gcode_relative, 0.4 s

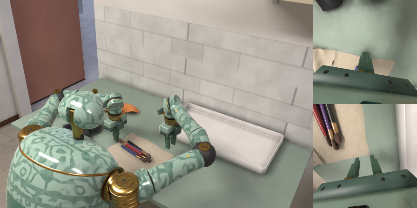R 588 -148 73, -1 0 -100, 99 -11 -1, 31. L 526 131 22, 0 1 -100, 99 -10 0, 0. Base. Camera -439 -750 972, 72 48 -50, 57 -82 2

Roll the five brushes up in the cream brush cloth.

T2 G91 G1 X-2.0 Y-13.2 Z0.4
